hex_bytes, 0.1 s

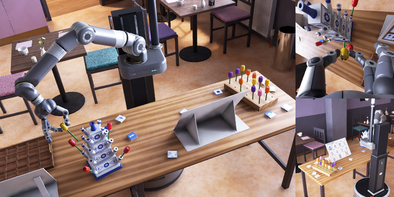R -559 1018 1173, 47 88 -10, -79 37 -50, 22, tips 0 -25 176, 30 96 176, 0 21 178, -30 95 176. Base. Camera 1296, -6 60 80, 99 10 0

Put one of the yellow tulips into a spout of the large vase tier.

80D7F285E7EB7FD7FBF2D800800800800800800800800800800800800800800800
